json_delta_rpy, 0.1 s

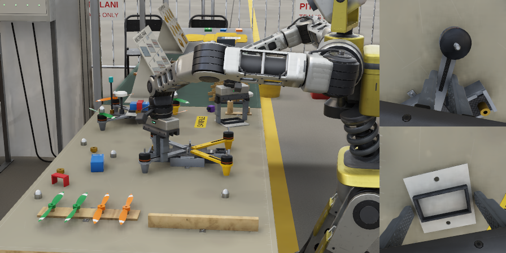R 416 -425 19, 0 0 -100, 80 60 0, 96. L 527 89 35, 0 0 -100, 82 -58 0, 18. Base. Camera 32 1699 619, 24 -93 -28, -97 -25 0

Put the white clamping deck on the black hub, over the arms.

{"right": {"grip": 0.51}, "left": {"grip": 0.00}}
